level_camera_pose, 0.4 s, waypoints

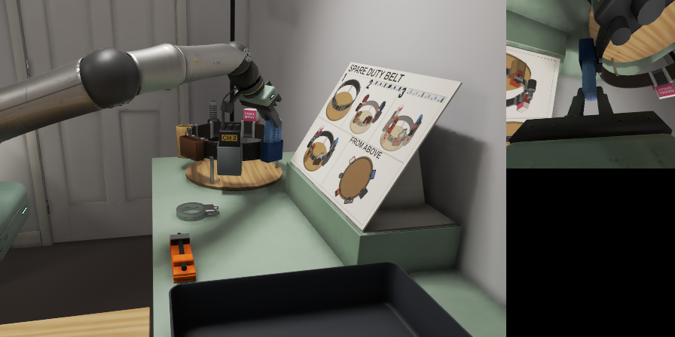R 60 240 1130, 46 77 45, -68 -2 73, 21. Camera 434, 1 32 95, 100 -2 0
R515560533546577545432498573021

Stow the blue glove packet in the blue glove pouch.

R515568533546577545432498573011
